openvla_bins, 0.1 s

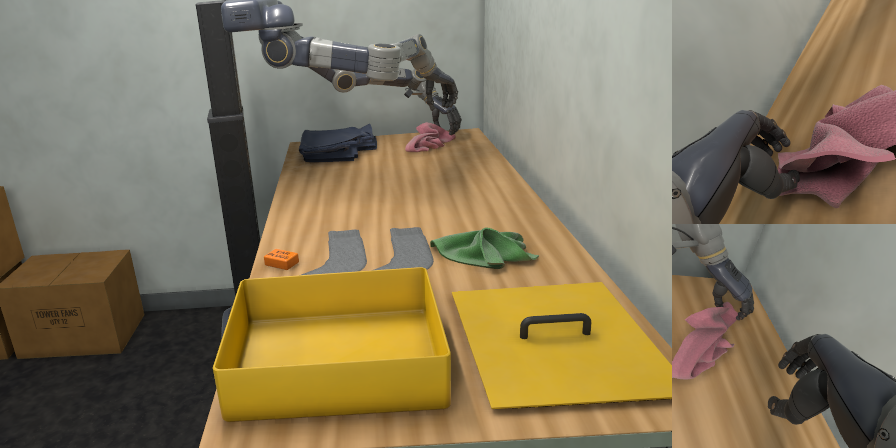R 350 -406 2116, 8 92 38, 83 -27 49, 41, tips 14 19 124, 21 75 125, 4 75 125, -13 76 122, -28 77 110. L 422 -355 2379, 18 94 28, -71 -7 70, 35, tips 15 -22 124, 21 -72 125, 4 -72 125, -13 -72 121, -27 -73 109. Base. Camera 639, -8 -92 -38

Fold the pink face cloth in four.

128 128 128 128 128 128 110 128 128 128 128 128 128 128 128 128 128 128 128 128 128 128 128 128 128 128 128 128 79 128 131 128 128 128 128 128 129 128 128 125 128 128 125 128 128 128 128
